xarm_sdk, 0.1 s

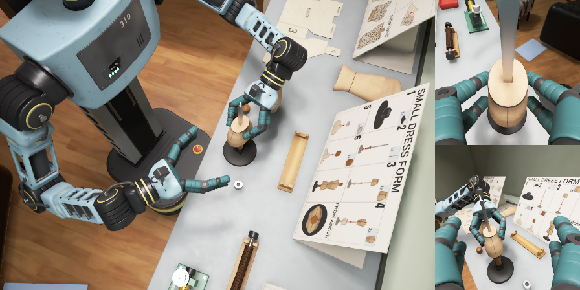R 425 -93 267, 38 91 -12, 91 -40 -13, 112, tips 19 -66 131, 19 66 131, -19 66 131, -19 -66 131. L 420 55 156, -10 -81 -58, -99 13 0, 38, tips 19 28 130, 19 -27 131, -19 -32 131, -19 33 131. Base. Camera 625 -276 961, -26 29 -92, 82 57 -6
right.set_servo_cartesian([424.8, -92.8, 266.6, -134.5, -79.9, 21.2])
right.set_gripper_position(850)
right.move_thumb(18.6, -65.8, 131.2)
right.move_index(18.6, 65.7, 131.2)
right.move_middle(-18.6, 65.7, 131.2)
right.move_ring(-18.6, -65.7, 131.2)
left.set_servo_cartesian([419.9, 54.7, 155.5, 180.0, -54.4, -97.2])
left.set_gripper_position(292)
left.move_thumb(18.8, 27.6, 130.5)
left.move_index(18.6, -27.0, 130.7)
left.move_middle(-18.6, -31.8, 130.6)
left.move_ring(-18.6, 32.6, 130.8)
base.move(0.0, 0.0, 0.0)

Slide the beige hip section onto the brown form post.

right.set_servo_cartesian([424.8, -92.9, 266.5, -134.7, -79.9, 21.4])
left.set_servo_cartesian([419.5, 55.0, 127.0, 179.9, -54.1, -97.1])
left.set_gripper_position(181)
left.move_thumb(18.8, 17.5, 128.3)
left.move_index(18.6, -11.4, 126.3)
left.move_middle(-18.6, -14.8, 126.6)
left.move_ring(-18.6, 17.0, 128.2)
base.move(-0.1, 0.0, 0.0)
